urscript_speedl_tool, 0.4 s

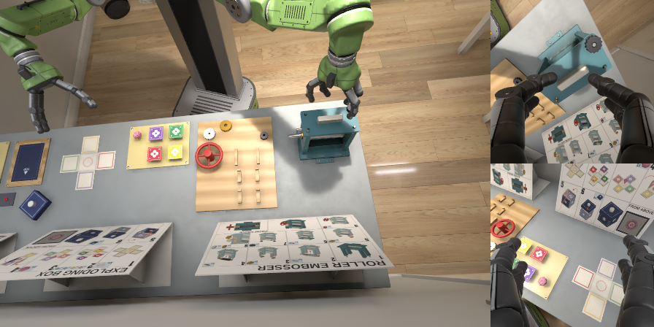R -582 652 398, 36 62 -70, -87 -5 -49, 126, tips 18 -74 147, 18 74 147, -18 74 147, -18 -74 147. L 158 678 409, 5 99 -12, 82 -11 -57, 38, tips 18 27 146, 18 -27 147, -18 -55 146, -18 55 146. Base. Camera 918, -11 94 34, 99 12 0

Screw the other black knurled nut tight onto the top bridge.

speedl(in_tool([0.000, 0.001, 0.000, 0.00, 0.00, 0.00]), a=5) # right
rq_move(0) # right
set_thumb([0.000, 0.000, 0.000]) # right
set_index([0.000, 0.000, 0.000]) # right
set_middle([0.000, 0.000, 0.000]) # right
set_ring([0.000, 0.000, 0.000]) # right
speedl(in_tool([-0.091, -0.129, 0.015, -0.31, -0.16, -0.97]), a=5) # left
rq_move(178) # left
set_thumb([0.000, 0.000, 0.000]) # left
set_index([0.000, 0.000, 0.000]) # left
set_middle([0.000, 0.038, 0.000]) # left
set_ring([0.000, -0.038, 0.000]) # left
set_base([0.000, 0.000, 0.000])
